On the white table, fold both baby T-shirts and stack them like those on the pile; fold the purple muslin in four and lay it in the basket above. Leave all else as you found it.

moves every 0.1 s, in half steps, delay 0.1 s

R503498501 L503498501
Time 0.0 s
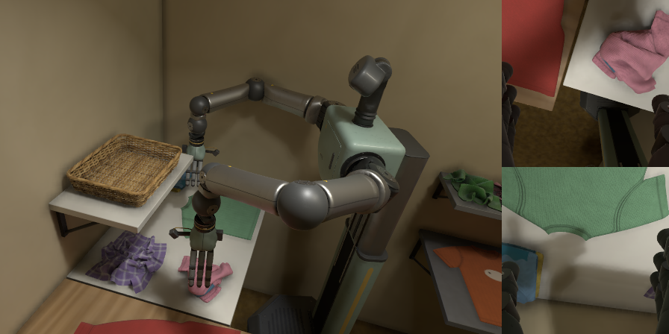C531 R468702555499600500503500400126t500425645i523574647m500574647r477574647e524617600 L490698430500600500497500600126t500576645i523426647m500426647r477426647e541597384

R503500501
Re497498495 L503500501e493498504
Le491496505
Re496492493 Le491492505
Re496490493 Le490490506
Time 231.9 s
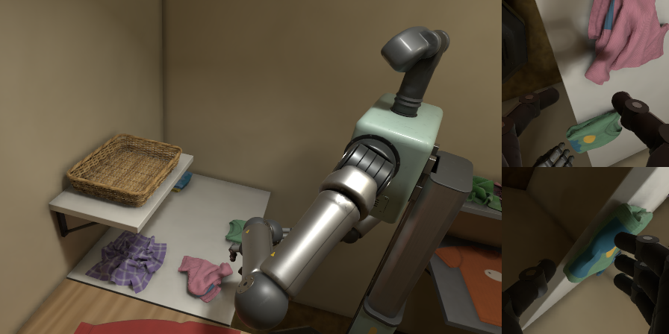C531 R560747515418549530443437447056t500462645i523535647m500536646r477536647e677670518 L523716446476593528416466543050t500535645i523398629m500467647r477398629e524630351

R504500500526480492500
R503498501527480491500
R503498501527480491500
R503498498527480491500
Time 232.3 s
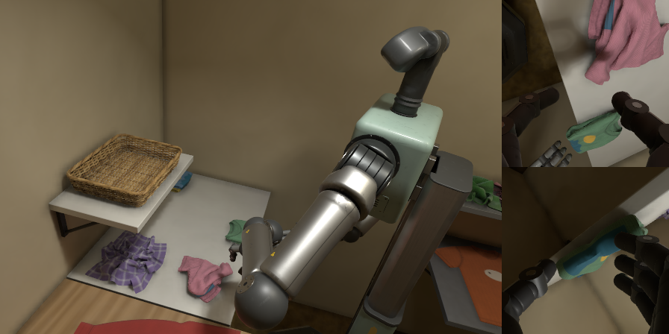C531 R560747515417548528449454427056t500462645i523535647m500536646r477536647e676670523 L523716446476593528416466543050t500535645i523398629m500467647r477398629e524630351

R503500501527480491500
R503500501526480492500
R503500501526480492500
R502498499527480491500
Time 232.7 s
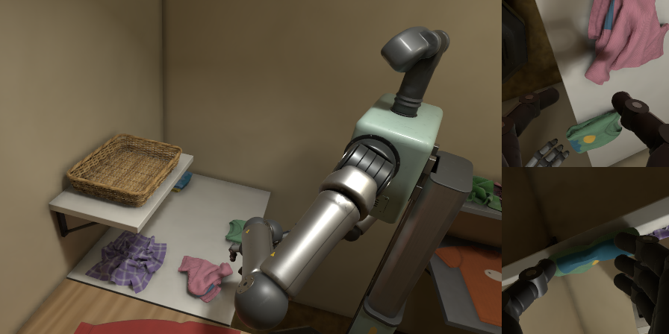C531 R561747515416549525459473413056t500462645i523535647m500536646r477536647e675669527 L523716446476593528416466543050t500535645i523398629m500467647r477398629e524630351

R502498499527478491500
R503498501526478489500
R504500500525480490500
R503498501527480491500
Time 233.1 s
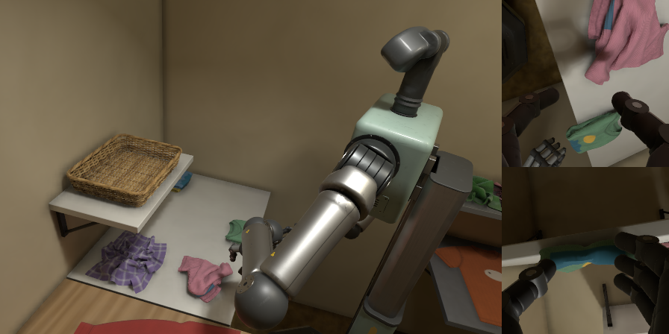C531 R561747515416550522472494404056t500462645i523535647m500536646r477536647e674669531 L523716446476593528416466543050t500535645i523398629m500467647r477398629e524630351

R502498499528480493500
R500498500527482494500
R501500502527482494500
R503500501519486496500
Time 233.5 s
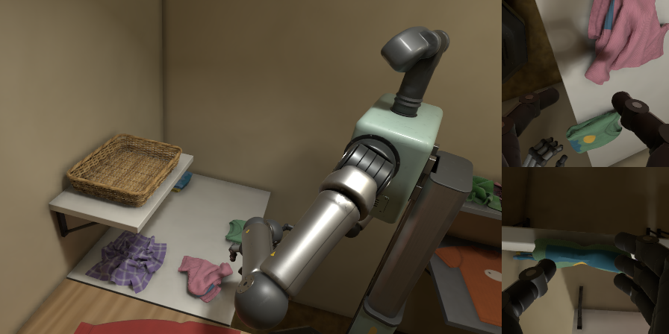C531 R560747515416550520486516402056t500462645i523535647m500536646r477536647e673668535 L523716446476593528416466543050t500535645i523398629m500467647r477398629e524630351

R503498501508494498500
R502498499
hold
hold
hold
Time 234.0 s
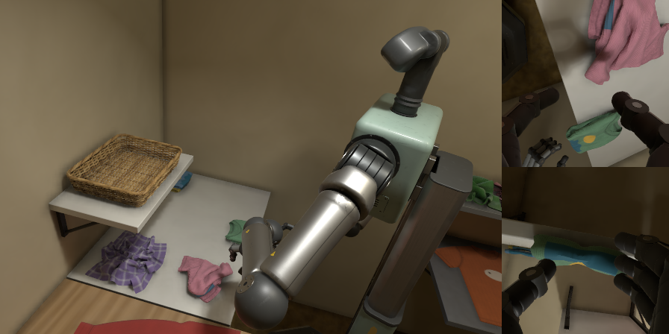C531 R560747515416551519491522403056t500462645i523535647m500536646r477536647e672668536 L523716446476593528416466543050t500535645i523398629m500467647r477398629e524630351

hold
R502498499
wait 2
R502500499512492497500
R502500499522484494500
R503500501527480494500
R503498501528480493500
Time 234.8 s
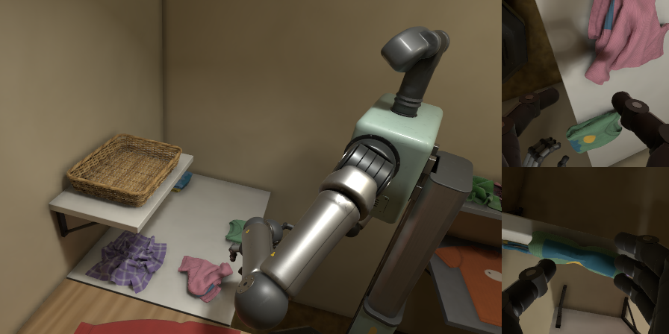C531 R560747515416551519497530405056t500462645i523535647m500536646r477536647e671668537 L523716446476593528416466543050t500535645i523398629m500467647r477398629e524630351

R502498499527482491500
R500498500527482491500
R500500500528480493500
R502500499528480493500
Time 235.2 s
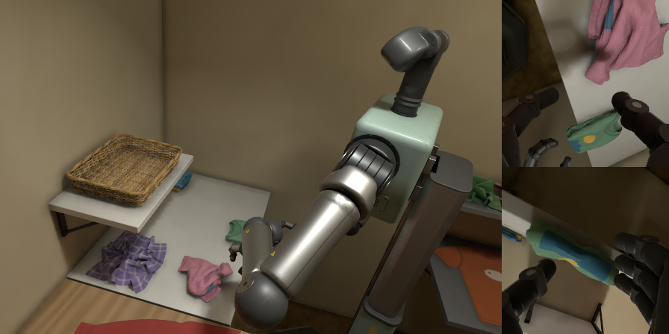C531 R560747515417552518512549413056t500462645i523535647m500536646r477536647e670668540 L523716446476593528416466543050t500535645i523398629m500467647r477398629e524630351

R498500501528482493500
R498500501529482495500
R498500501528482496500
R498500501528482496500
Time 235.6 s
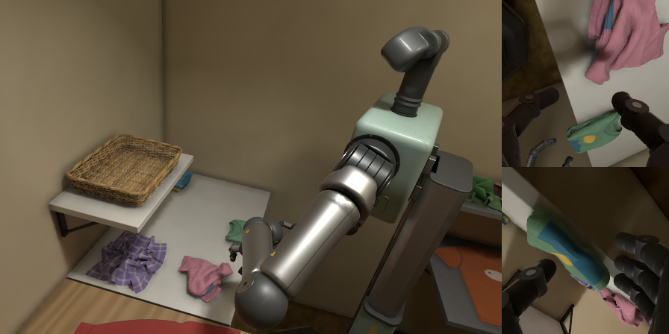C531 R560748515417553517526565429056t500462645i523535647m500536646r477536647e668668542 L523716446476593528416466543050t500535645i523398629m500467647r477398629e524630351

R497502502529482495500
R496502500529482495500
R497502499529482495500
R498502501529482495500
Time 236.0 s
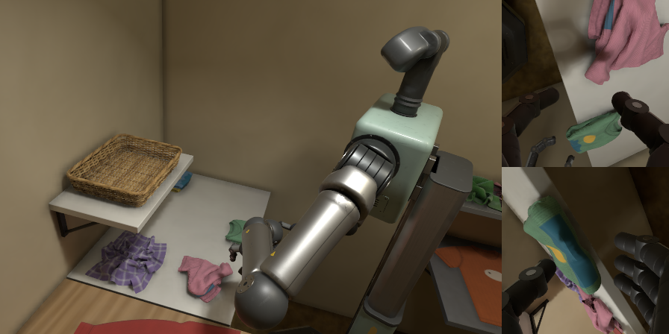C531 R559748515417552517538577449056t500462645i523535647m500536646r477536647e666668543 L523716446476593528416466543050t500535645i523398629m500467647r477398629e524630351

R498502501528482496500
R496500500528480496500
R496500500529482495500
R498502501528484496500
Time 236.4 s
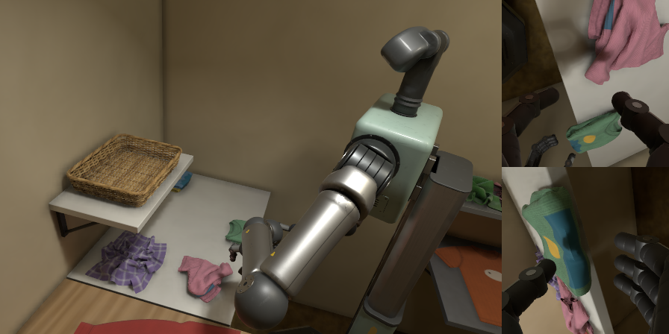C531 R558749515416552517546584472056t500462645i523535647m500536646r477536647e663668544 L523716446476593528416466543050t500535645i523398629m500467647r477398629e524630351

R498500501517490497500
hold
R502498499500498500500
hold
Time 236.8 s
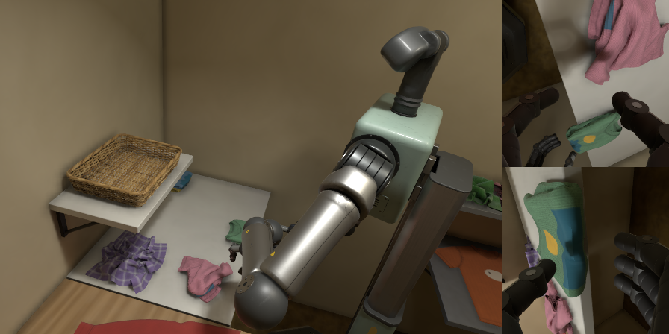C531 R557749515416552517550586487056t500462645i523535647m500536646r477536647e662668545 L523716446476593528416466543050t500535645i523398629m500467647r477398629e524630351

hold
R497506502501500502500t500502500i500498500m500498500r500498500
R489514504502500503500i500499500m500499500r500499500
R481516504503502505500t500507499i500497499m500497499r500496499
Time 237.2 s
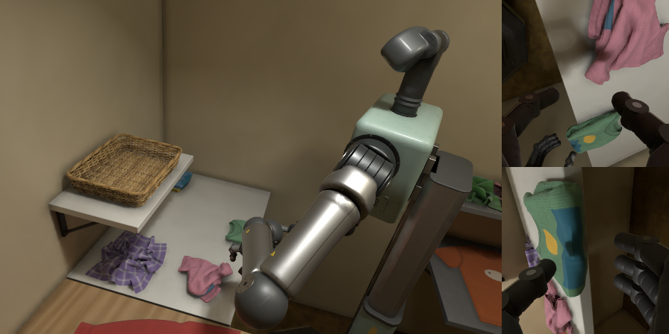C531 R556749515416551517550586488056t500462645i523535647m500536646r477536647e661668545 L523716446476593528416466543050t500535645i523398629m500467647r477398629e524630351

R482514506503502505500t500502500i500498500m500498500r500498500
R486508504501500506500t500505500i500497500m500497500r500497500
R489504504t500499500i500500501m500499500r500500501
R489500504500500504500r500501500
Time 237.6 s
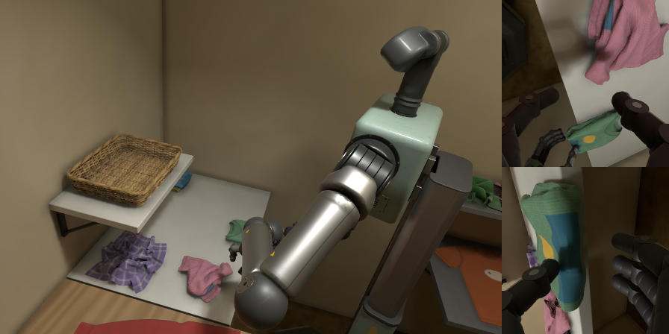C531 R552752516414548518546588489049t500466645i523533646m500533646r477533647e658671542 L523716446476593528416466543050t500535645i523398629m500467647r477398629e524630351

R490498506502500503500t500498500i500501500r500501500
R495498503m500501501
R498500501501500502500
hold
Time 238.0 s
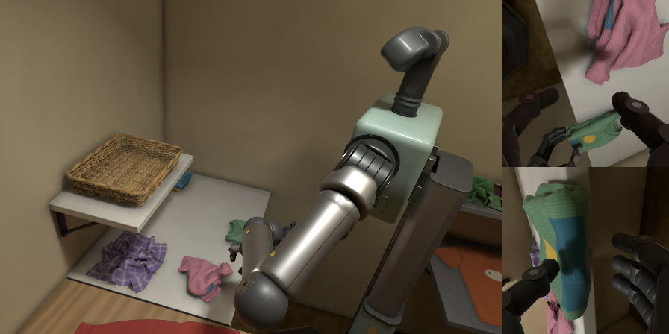C531 R550752517413546519544589490050t500465645i523533647m500533646r477533647e656671541 L523716446476593528416466543050t500535645i523398629m500467647r477398629e524630351

hold
hold
R500498500t500503501i500496500m500496500r500496500
Rt500504501i500495500m500494500r500495500
R498498501t500505500i500495500r500495500
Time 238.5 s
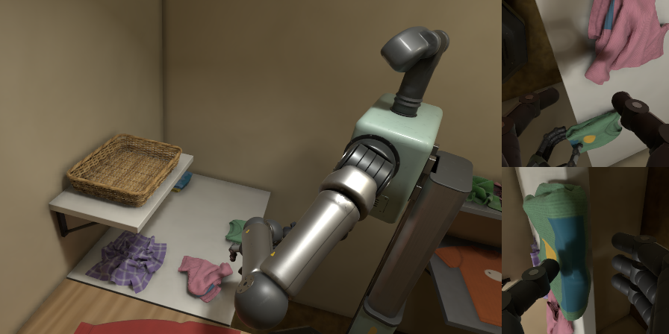C531 R550753517413545519544589490050t500466645i523533647m500533647r477533647e656672541 L523716446476593528416466543050t500535645i523398629m500467647r477398629e524630351

R498498501t500505500i500495500m500494500r500494500
R498498501t500506500i500495500m500494500r500494500
R498498501t500505500i500495500m500494500r500494500
R498498501t500505500i500495500m500494500r500494500
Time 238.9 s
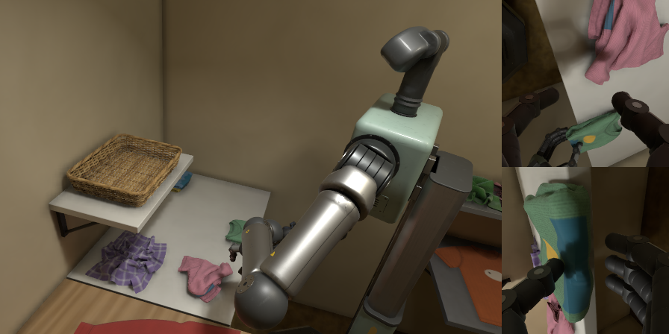C531 R549752517413545519544589490037t500471645i523526647m500526647r477526647e656672541 L523716446476593528416466543050t500535645i523398629m500467647r477398629e524630351

R498498501t500505500i500495500m500494500r500494500
R498498501t500505500i500495500m500494500r500494500
R498498501t500505500i500495500m500494500r500494500
R498498501t500505500i500495500m500494500r500494500
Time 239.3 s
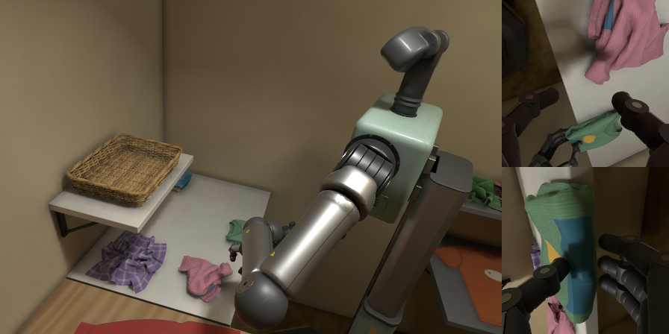C531 R548752518413545519544589490024t500477645i523521647m500519647r477519647e655672541 L523716446476593528416466543050t500535645i523398629m500467647r477398629e524630351

R498498501t500505500i500495500m500494500r500494500
R498498501t500505500i500495500m500494500r500494500
R498498501t500505500i500495500
Rt500505500i500495500
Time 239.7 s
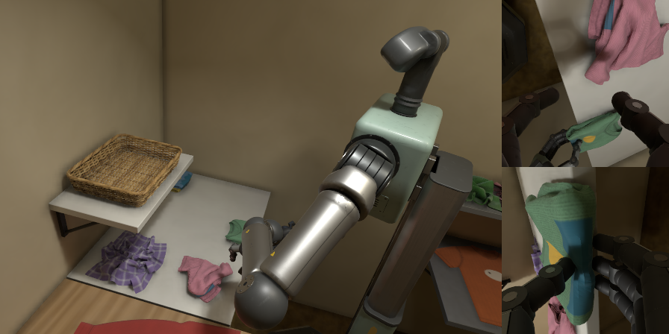C531 R548752518413545519544589490013t500482645i523515647m500512647r477512647e655672541 L523716446476593528416466543050t500535645i523398629m500467647r477398629e524630351

Rt500503500i500499500
Rt500506498i500497499m500495498r500495498
Rt500511495i500494498m500491497r500492497
Rt500513494r500492497
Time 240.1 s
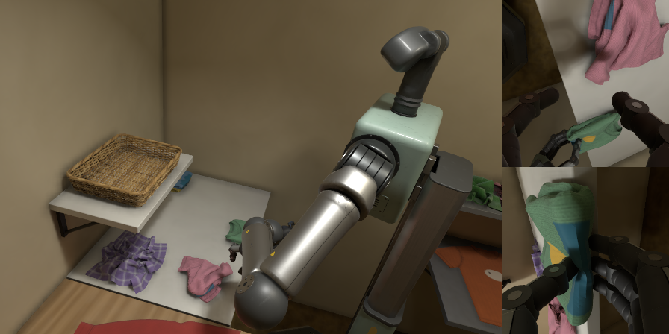C531 R547752518413545519544589490007t500485645i523511647m500510647r477510647e655672541 L523716446476593528416466543050t500535645i523398629m500467647r477398629e524630351

Rt500510495
Rt500508497r500497499
Rt500506498i500499500r500498500
Rt500505498i500501500m500493497r500499500
Rt500505498m500493498
R500496500
R492486502499500498500t500510496i500497499m500491496r500496498
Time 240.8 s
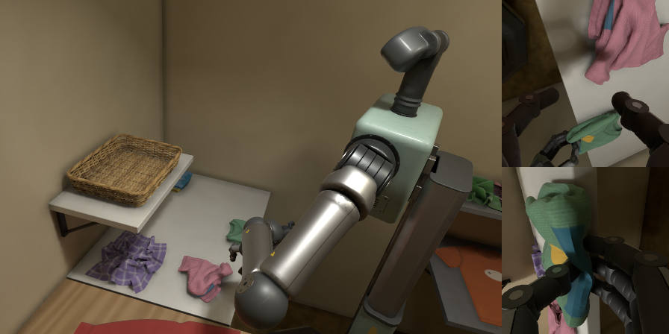C531 R547752518413545519544589490004t500488644i523507645m500510647r477505646e655672541 L523716446476593528416466543050t500535645i523398629m500467647r477398629e524630351

R484472505498502497500t500512495i500496499m500489496r500495498e492492523
R481466507497502495500
R479466508499502494500t500512495i500497499
R473470509500504496500
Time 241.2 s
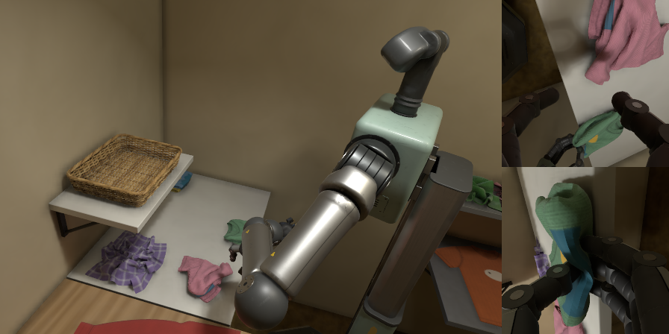C531 R544747519414548519546588488003t500489644i523505645m500510648r477503645e654670545 L523716446476593528416466543050t500535645i523398629m500467647r477398629e524630351

R469472514498506497500i500498499m500488495r500496498
R469474514497506495500t500512495
R469474514499508494500r500495498
R468474512499508494500
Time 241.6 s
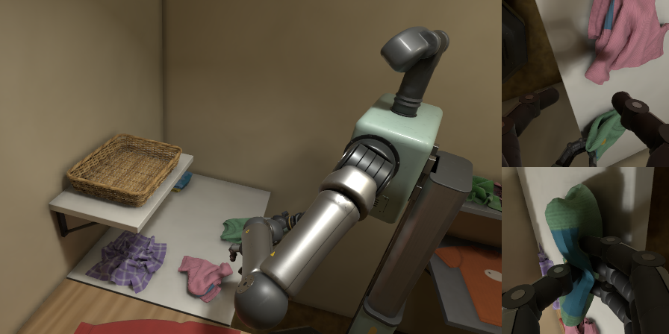C531 R538741521417551521549586486003t500490644i523504644m500510648r477503645e651670547 L523716446476593528416465543050t500535645i523398629m500467647r477398629e524630351

R466476513497508495500i500498499
R466474513497506495500m500487495
R467474515499506494500
R469474514499508494500
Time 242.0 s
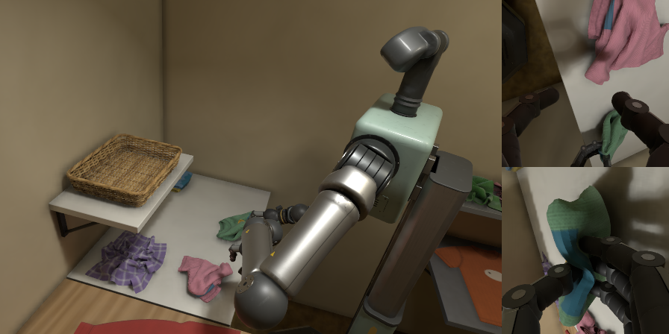C531 R530736524420555525552583482003t500490644i523504644m500511648r477503645e647670547 L523716446476593528416466543050t500535645i523398629m500467647r477398629e524630351

R467474515497508495500
R469476514497506495500
R467474515500506496500
R467472519500506496500
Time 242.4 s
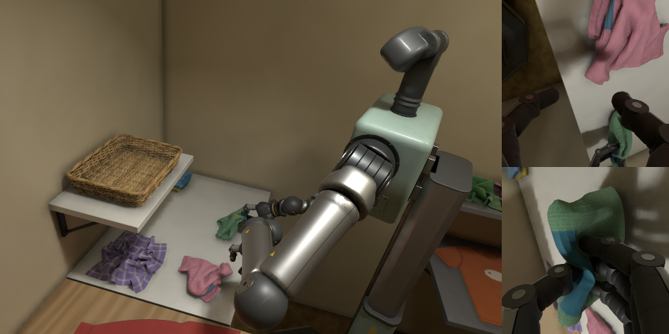C531 R523731527424559528555581477003t500490644i523504644m500511648r477503645e642671547 L523716446476593528416466543050t500535645i523398629m500467647r477398629e524630351

R468474525499506498500
R469472530498508501500
R469472527499508498500
R470472529499506498500
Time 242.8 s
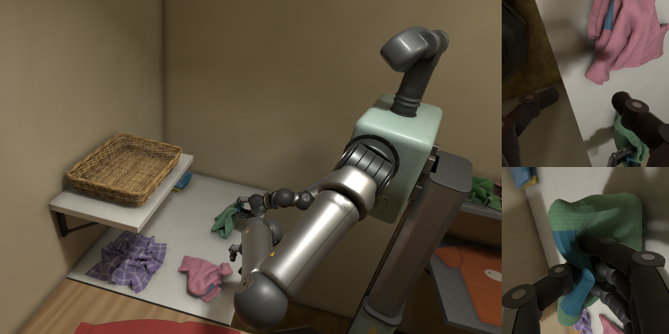C531 R515726532427561531555579474003t500490644i523504644m500511648r477503645e636670548 L523716446476593528416466543050t500535645i523398629m500467647r477398629e524630351

R469474527499506498500
R469472527500506500500
R469472527500506500500
R470472529499506498500
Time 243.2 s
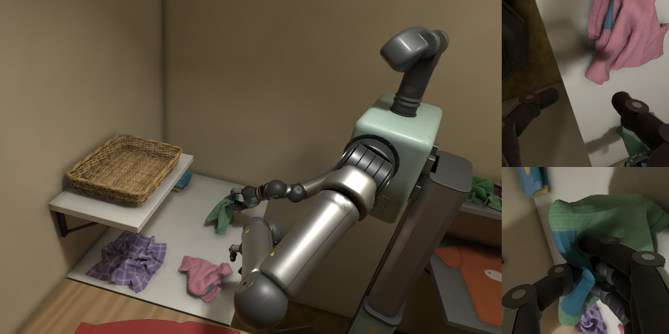C531 R508720538429562534555579471003t500490644i523504644m500511648r477503645e631670549 L523716446476593528416466543050t500535645i523398629m500467647r477398629e524630351

R470472529499506498500
R470472529499506498500
R471474526499506498500
R476476530
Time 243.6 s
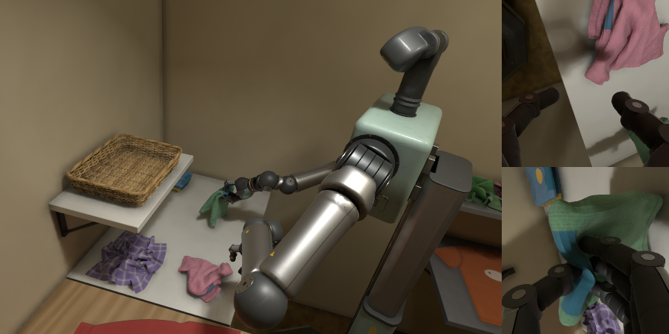C531 R501714544432563537554578468002t500491644i523504644m500511648r477503645e626669549 L523716446476593528416466543050t500535645i523398629m500467647r477398629e524630351

R481478534
R484478537
R486478536
R486480536e495500499
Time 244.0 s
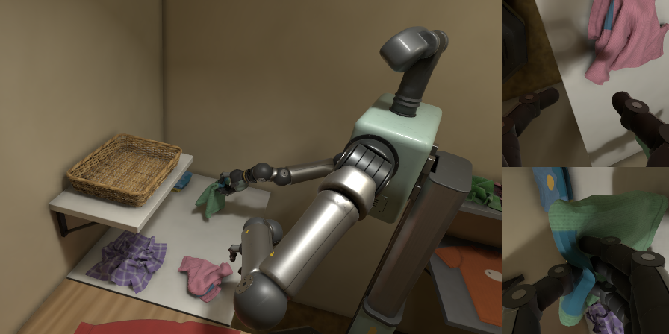C531 R496710551433563538554577467002t500491644i523504644m500511648r477503645e623668550 L523716446476593528416466543050t500535645i523398629m500467647r477398629e524630351

R486482536
R485482534
R484480532
R491486521
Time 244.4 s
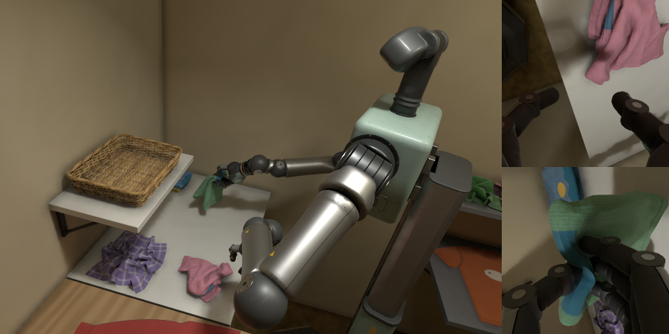C531 R493706559433563538555577468002t500491644i523504644m500511648r477503645e621667551 L523716446476593528416466543050t500535645i523398629m500467647r477398629e524630351

hold
hold
hold
hold
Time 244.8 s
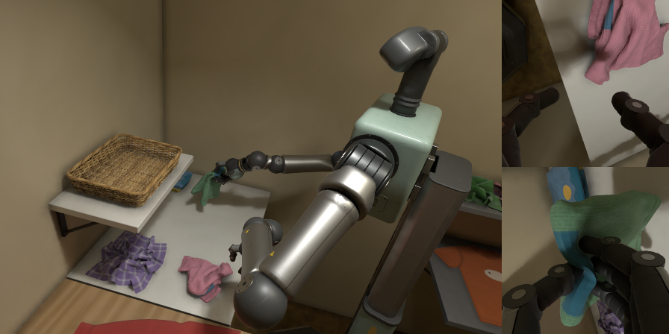C531 R491704562433563538554577467002t500491644i523504644m500511648r477503645e620667551 L523716446476593528416466543050t500535645i523398629m500467647r477398629e524630351

hold
hold
hold
hold
